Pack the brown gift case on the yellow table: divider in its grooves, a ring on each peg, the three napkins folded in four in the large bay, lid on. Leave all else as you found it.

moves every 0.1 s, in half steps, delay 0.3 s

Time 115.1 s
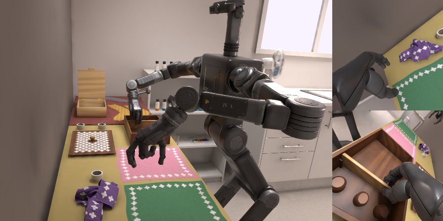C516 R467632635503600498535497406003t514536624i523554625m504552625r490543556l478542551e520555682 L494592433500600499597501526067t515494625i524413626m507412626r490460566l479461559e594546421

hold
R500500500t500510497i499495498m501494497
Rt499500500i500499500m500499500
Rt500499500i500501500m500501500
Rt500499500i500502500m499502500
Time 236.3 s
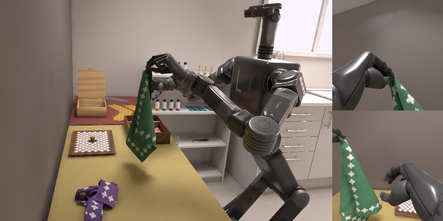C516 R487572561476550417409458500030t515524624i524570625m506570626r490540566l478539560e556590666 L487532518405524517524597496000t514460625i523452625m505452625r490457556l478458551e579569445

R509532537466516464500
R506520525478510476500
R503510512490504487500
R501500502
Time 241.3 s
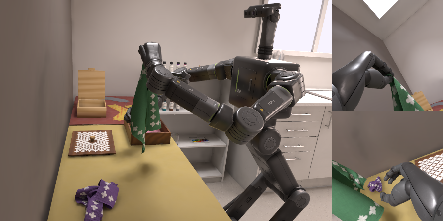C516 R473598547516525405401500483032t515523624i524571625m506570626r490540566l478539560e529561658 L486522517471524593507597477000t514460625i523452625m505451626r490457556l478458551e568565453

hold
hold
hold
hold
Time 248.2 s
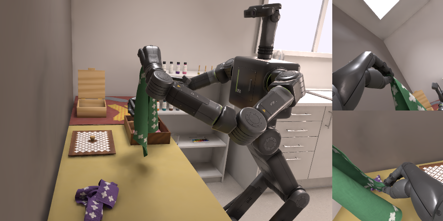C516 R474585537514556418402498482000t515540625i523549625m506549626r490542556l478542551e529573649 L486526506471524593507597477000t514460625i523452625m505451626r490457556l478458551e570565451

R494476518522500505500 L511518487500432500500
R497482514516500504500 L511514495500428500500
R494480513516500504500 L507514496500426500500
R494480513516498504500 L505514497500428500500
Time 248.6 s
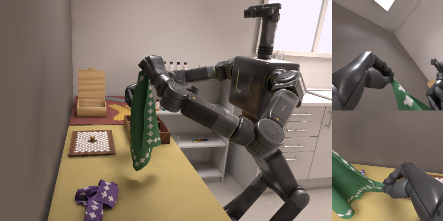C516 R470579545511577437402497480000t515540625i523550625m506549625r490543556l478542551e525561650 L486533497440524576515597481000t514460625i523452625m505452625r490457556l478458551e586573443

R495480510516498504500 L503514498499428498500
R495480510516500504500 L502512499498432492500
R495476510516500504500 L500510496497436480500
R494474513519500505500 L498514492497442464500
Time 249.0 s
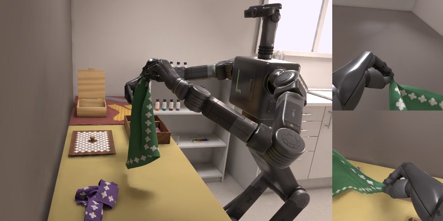C516 R469576547509583446402496479000t515540625i523550625m506549625r490543556l478542551e523557648 L485536495412525539523597490000t514460625i523452625m505452625r490457556l478458551e597576439

R496474512521498504500e489462490 L495516489495452449500
R496476509519498505500e489464486 L494516490495470435500
R495474508518500506500 L492512491498484428500
R497478507516500504500 L492510491500490427500
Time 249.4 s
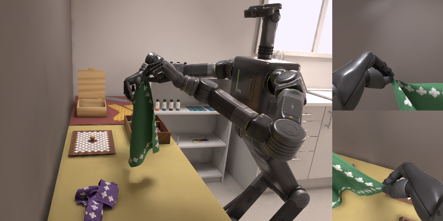C516 R467572550507590457403497478000t515540625i523550625m506549625r490543556l478542551e521551646 L485540493410544503544590500000t514460625i523451625m505452625r490457556l478458551e591564436

R497476507516500504500 L493512493498502431500
R497476507518500503500 L493516493491524440500
R497474507519500505500 L492518491488544449500
R498474504519498505500 L492520491487554456500
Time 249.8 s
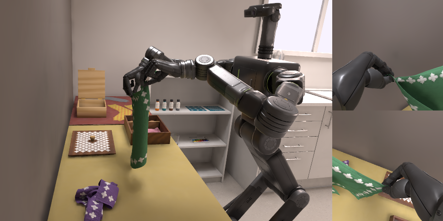C516 R466568551504594467403497477000t515540625i523550626m506549625r490543556l478542551e519546643 L484544490440580497580560504000t514459625i523451625m505452625r490457556l478458551e582548437

R498474504519498505500 L493518493488560465500
R498474504518500506500 L492518495488566472500
R498476504516500504500 L493518497489568478500
R499478503516500504500 L493518500489568481500
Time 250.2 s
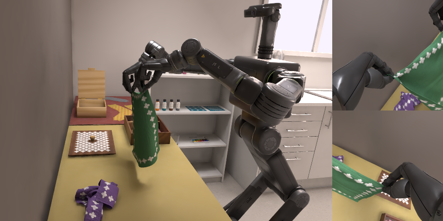C516 R465564553502598480403497476000t515540625i523550626m506549625r490543556l478542551e517541639 L483549489468595504590531471000t514459624i523451625m505451626r490457556l478458551e580540438

R498476501516498504500 L493518500487570480500
R500476500515498505500 L493518500487570480500
R500478500514500503500 L494516501489564481500
R499484503511500503500 L496514500491550485500
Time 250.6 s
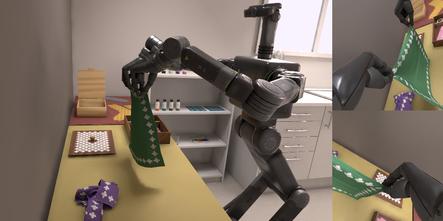C516 R464560553499600491403497475000t515540625i523550626m506549625r490543556l478542551e516536635 L482553488485599507571515432000t514459624i523451625m505450626r490457556l478458551e571540444

R501486502508500502500 L498508501492534491500
L500502500495516496500
L503500501
hold
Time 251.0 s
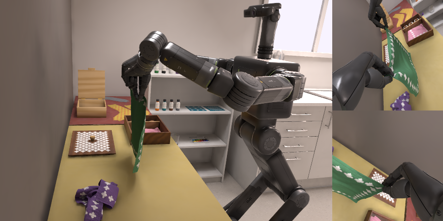C516 R463557553497600498403497475000t515540625i523550626m506549625r490543556l478542551e516533632 L481556488498600504544504410000t513459624i523451625m505450626r490457556l478458551e561536455

L503498501500500500500
hold
L503498501
hold
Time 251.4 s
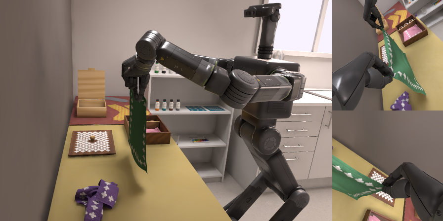C516 R464556553497600499403497475000t515540625i523550626m506549625r490543556l478542551e516533632 L481556488499600503542503409000t513459624i523451625m505450626r490457556l478458551e560536456

R503498501
hold
hold
hold
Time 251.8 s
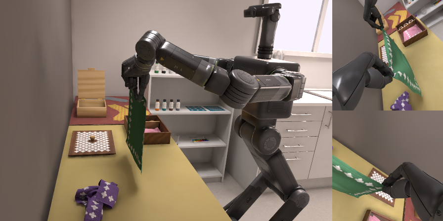C516 R464556553497600499403497475000t515540625i523550626m506549625r490543556l478542551e516533632 L481556488499600503542503409000t513459624i523451625m505450626r490457556l478458551e560536456

hold
hold
hold
hold
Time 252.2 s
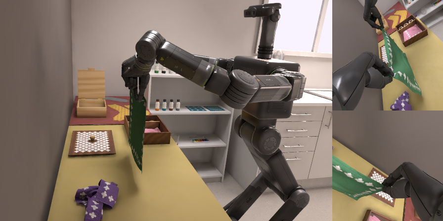C516 R464556553497600499403497475000t515540625i523550626m506549625r490543556l478542551e515533631 L481556488499600503542503409000t513459624i523451625m505450626r490457556l478458551e560536456

hold
hold
hold
hold
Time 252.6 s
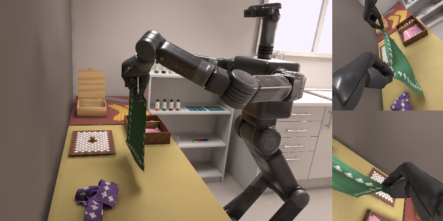C516 R464556553497600499403497475000t515540625i523550626m506549625r490543556l478542551e515533631 L481556488499600503542503409000t513459624i523451625m505450626r490457556l478458551e560536456

hold
hold
R508528502 L508528502
R518556506 L518556506
R538574512 L540574511
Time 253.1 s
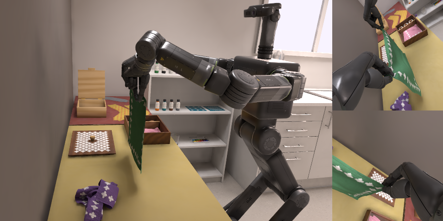C516 R464556553497600499403497475000t515540625i523550626m506549625r490543556l478542551e515533631 L481556488499600503542503409000t513459624i523451625m505450626r490457556l478458551e560536456

R557566517e510534539 L558566514
R573566519e512528542 L571564517e559548447
R574566518 L574564518e558540453
R570566518 L573566519
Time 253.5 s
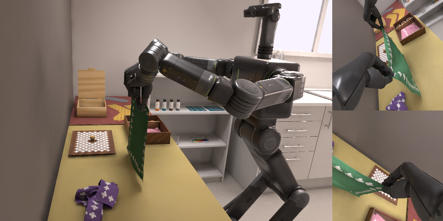C516 R469568555497600499403497475000t515540625i523550626m506549625r490543556l478542551e516539637 L487569490499600503542503409000t513459624i523451625m505450626r490457556l478458551e566545449

R565568519 L567568518
R565570519 L567570518
R567568518 L567568518
R568568519 L570568518
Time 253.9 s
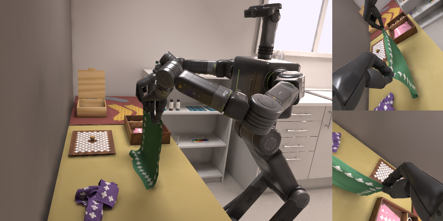C516 R483582559497600499403496475000t515540625i523550626m506549625r490543556l478542551e519545644 L501582493498600503542503409000t513459624i523451625m505450626r490457556l478458551e578553441

R568568519 L567568518
R568570519 L567570518
R567570518e515534517 L567568518
R562562516 L562562516
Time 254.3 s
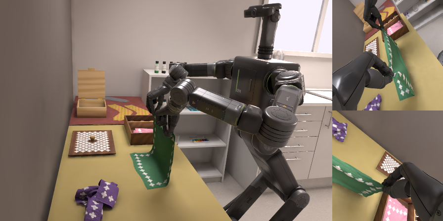C516 R496596562497600499403496475000t515540625i523550626m506549625r490543556l478542551e522553649 L513596497499600503542503409000t513459624i523451625m505450626r490457556l478458551e589560436

R553552514 L553552514
R534532510 L534534510
hold
R501500502
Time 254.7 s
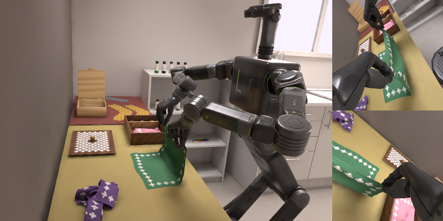C516 R508608565497600499403497475000t515540625i523550626m506549625r490543556l478542551e525560651 L525608500499600503542503409000t513459624i523451625m505450626r490457556l478458551e598564433

hold
hold
hold
hold
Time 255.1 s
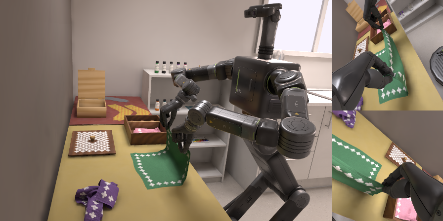C516 R510610566497600499403497475000t515540625i523550626m506549625r490543556l478542551e525561652 L527610500499600503542503409000t513459624i523451625m505450626r490457556l478458551e599564433

R501498502
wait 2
R477512489502496496500 L483516487501496495500
R454526474502492492500 L464534473503492489500e478508511
R436536464504490488500 L448548461505488485500
R434538461503490486500 L441548461505488485500
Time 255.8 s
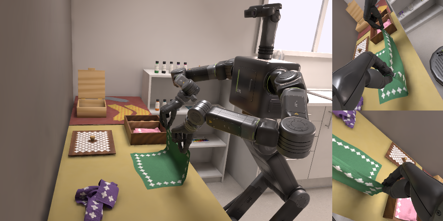C516 R509610565497600499403497475000t515540625i523550626m506549625r490543556l478542551e525561651 L527610500499600503542503409000t513459624i523451625m505450626r490457556l478458551e599565433

R433544464503492486500 L439552465505492485500
R434548468503494486500e485506456 L436550471503496486500
R436552476504496488500e485508453 L436548476503500486500
R437554478504498488500e488510449 L434546477503500489500
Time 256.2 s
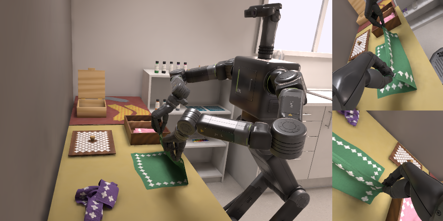C516 R498618558506600502405506468000t515541625i523550626m506549625r490543556l478542551e523563644 L517619493509599507549502413000t514459624i523451625m505450626r490457556l478458551e591568438

R438558479503500486500 L434548477503500489500
R438558479503500486500 L433546475503500489500
R444552481504500488500 L440546478503500489500
R450542484504500491500 L449538482502498492500
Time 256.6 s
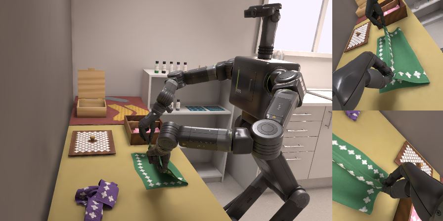C516 R485628553515599505407516467000t515541625i523550626m506549626r490543556l478542551e520564634 L504629488517598510549500413000t514459624i523451625m505450626r490457556l478458551e578572448

R470526490 L469524488
R489510497
hold
hold
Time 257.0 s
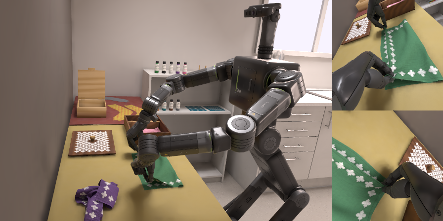C516 R475638549523597508409525467000t515541625i523550626m506549626r490543556l478542551e519568624 L493638484524596513549499413000t514459624i523451625m505450626r490457556l478458551e564573463

hold
hold
Rt502520492 Lt503482493
Rt502514495i499494498m499496497r500499502l500499501 Lt503488495i499504498m500505496r500500502l500501501
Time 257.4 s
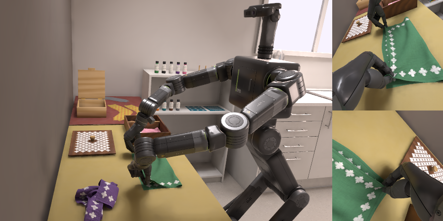C516 R474639549523597508409524467000t515541625i523550626m506549626r490543556l478542551e519568624 L492639484524596512549499413000t514459624i523451625m505450626r490457556l478458551e563573463

Rt501500498i501505500m500506499r500499503l501497503 Lt502501498i501494500m501495498r500502506l501501503
Rt500490499i500511501m500514500r500498508l501498507 Lt501510500i501486501m501487499r500502505l501503506
Rt500488499i500514499m501515500r500499505l501499504 Lt501512501i500485501m500487500r500502507l501501505
Rt500489500i500511499l500500503 Lt500511501i500490500l500501503
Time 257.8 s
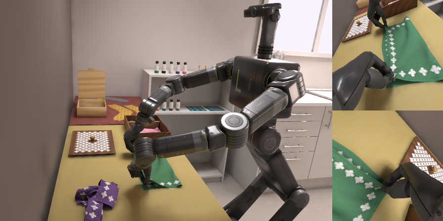C516 R474639549523597508409524467000t515541625i524550626m506549625r490542557l478541552e519568624 L492639484524596512549499413000t514459624i523450625m506449626r490457557l478459551e563573463

Rt500495500m500504500r500500502l500500502 Lt500505500m500497500l500500502
Rt500499500r500499503 Lt500501500i500500499r500500502l500500502
Rr500500502l500500502 Li500501500
Rr500500502l501500501 Ll501500502
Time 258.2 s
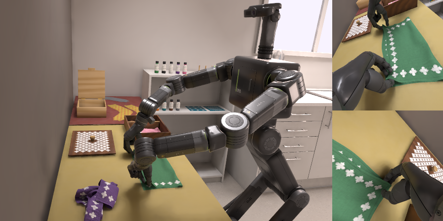C516 R474639549523597508409524467020t515529624i524564625m507565625r490541563l478539557e519568624 L492639484524596512550499413020t515471624i524435625m506435625r490460565l478461557e563573463

hold
hold
R505462501t500494501i500506500m500505501 L507474503t500505500i500495500m500495500
R513428502500498500500t500489501i500511500m500511501 L510450505t500511500i500489500m500489500
R515410493498486501500t500489500i500510500m500510500e488458519 L513434511t500511500i500489500m500489500
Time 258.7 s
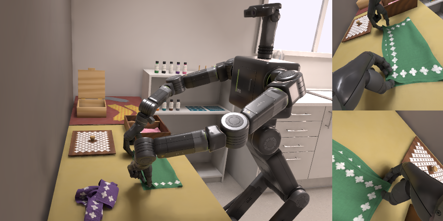C516 R474639549523597508409524467021t515529624i524565626m506565625r490540566l479539559e519568624 L492639484524596512550499413020t515471624i524436625m506436625r490460566l479461560e563573463

R515426482497470502500e490464511 L517434520499502503500e519480462
R514454466493450504500e493478500 L519442535499504505500e520482464
R517478455489434505500 L523454549496506509500
R523496449489426505500 L529476567495508510500
